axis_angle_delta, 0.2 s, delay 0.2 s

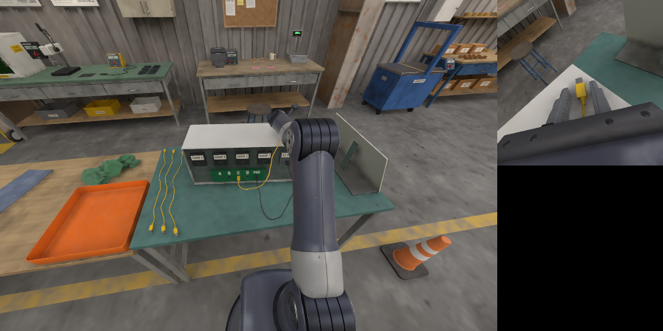R 796 -67 285, 70 -43 -57, -52 -85 0, 33. Base. Head 0 45. Camera 23 154 760, 71 0 -70, 0 -100 0

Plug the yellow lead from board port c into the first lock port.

position: 0.0 0.0 0.0; gripper: 0.0
base: 0.0 0.0 0.0
head: 0.1 0.0
